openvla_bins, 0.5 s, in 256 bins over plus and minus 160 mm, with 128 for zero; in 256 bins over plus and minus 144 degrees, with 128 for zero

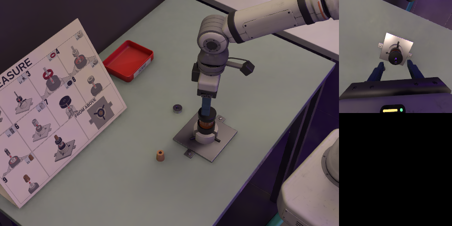R 100 -32 1284, -1 65 76, -22 74 -63, 64. Base. Camera 1108, 0 -65 -76

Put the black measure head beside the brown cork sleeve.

128 149 151 128 128 128 147 128 128 128
